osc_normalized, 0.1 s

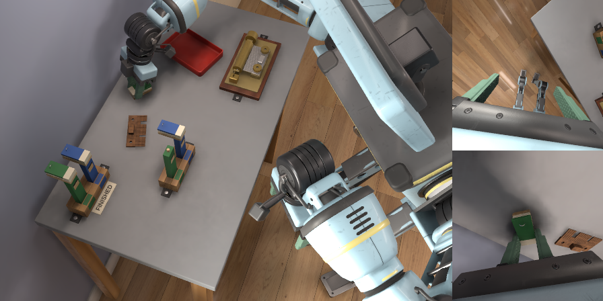R 598 -438 20, 26 7 -96, -26 97 0, 28. L 413 128 238, 0 0 -100, 0 -100 0, 110. Base. Camera 670 418 1127, -19 -46 -87, -94 35 2

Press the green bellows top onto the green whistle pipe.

[-0.002, 0.004, 0.075, -0.001, 0.000, 0.055, 1.00, 0.000, 0.000, 0.000, 0.000, 0.000, 0.000, -1.00, 0.000, 0.000, 0.000]
